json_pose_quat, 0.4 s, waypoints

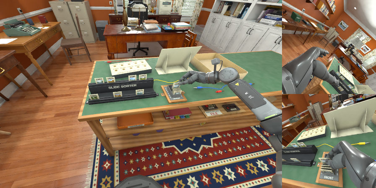R 562 -342 99, 8 78 -62, 99 -15 -6, 0, tips 15 41 124, 16 54 125, 7 45 63, -10 42 56, -22 41 51. L 325 369 336, 71 -67 -20, -69 -73 0, 96, tips 15 12 123, 21 -106 124, 4 -106 125, -13 -107 122, -28 -104 102. Base. Head -10 37. Camera 127 -16 481, 69 -14 -71, -18 -98 2
{"right": {"position": [0.562, -0.342, 0.099], "rotation": [0.305, -0.689, -0.578, -0.313], "gripper": 0.000, "thumb": [0.015, 0.041, 0.124], "index": [0.016, 0.054, 0.125], "middle": [0.007, 0.045, 0.063], "ring": [-0.010, 0.042, 0.056], "little": [-0.022, 0.041, 0.051]}, "left": {"position": [0.325, 0.369, 0.336], "rotation": [0.235, 0.721, -0.287, 0.586], "gripper": 0.096, "thumb": [0.015, 0.012, 0.123], "index": [0.021, -0.106, 0.124], "middle": [0.004, -0.106, 0.125], "ring": [-0.013, -0.107, 0.122], "little": [-0.028, -0.104, 0.102]}, "base": [0.000, 0.000, 0.000], "head": [-0.180, 0.654]}

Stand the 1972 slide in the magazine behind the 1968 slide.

{"right": {"position": [0.560, -0.342, 0.096], "rotation": [0.301, -0.688, -0.580, -0.315], "thumb": [0.016, 0.047, 0.122], "index": [0.017, 0.047, 0.123], "ring": [-0.011, 0.042, 0.056], "little": [-0.021, 0.041, 0.051]}, "left": {"rotation": [0.235, 0.721, -0.286, 0.586]}}
